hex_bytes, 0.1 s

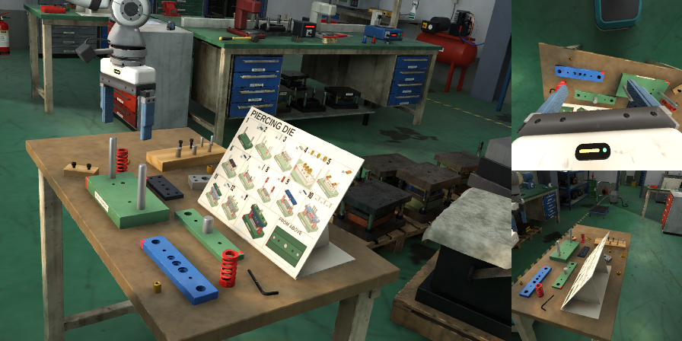R -216 337 1015, 0 100 0, -76 0 65, 110. Base. Camera 652, 4 37 93, 99 -11 0

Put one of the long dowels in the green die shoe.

8008008008008008000007FE7FE881
